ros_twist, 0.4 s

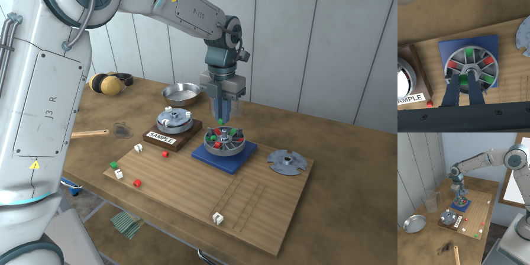R 582 126 981, 0 0 -100, 21 -98 0, 13. Camera 157 -335 1371, 49 66 -57, 78 -63 -6

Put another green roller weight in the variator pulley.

twist: {linear: {x: 0.048, y: -0.021, z: -0.040}, angular: {x: 0.00, y: 0.00, z: 0.06}}
gripper: {position: 0.009}
